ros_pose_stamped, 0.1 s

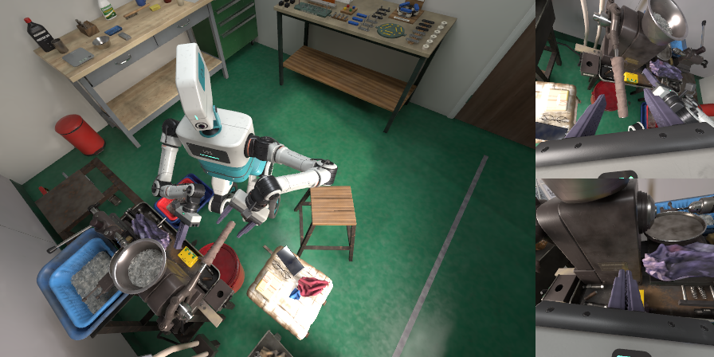R 548 -7 157, 84 -11 -53, -30 -91 -29, 2. L 450 246 343, 38 -52 -77, -16 -85 50, 80. Base. Camera 673 532 1175, -47 -22 -85, -32 95 -7
right_pose: {position: {x: 0.5476, y: -0.0070, z: 0.1571}, orientation: {x: -0.848, y: 0.208, z: -0.484, w: 0.053}}
right_gripper: {position: 0.0016}
left_pose: {position: {x: 0.4502, y: 0.2458, z: 0.3431}, orientation: {x: 0.940, y: -0.026, z: 0.208, w: 0.271}}
left_gripper: {position: 0.0802}
base: {forward: 0.0000, left: 0.0000, turn_left: 0.000}

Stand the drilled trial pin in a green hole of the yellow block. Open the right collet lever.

right_pose: {position: {x: 0.5445, y: -0.0098, z: 0.1234}, orientation: {x: -0.870, y: 0.139, z: -0.473, w: 0.021}}
right_gripper: {position: 0.0002}
left_pose: {position: {x: 0.4504, y: 0.2455, z: 0.3430}, orientation: {x: 0.939, y: -0.026, z: 0.208, w: 0.271}}
base: {forward: -0.0001, left: 0.0000, turn_left: 0.000}
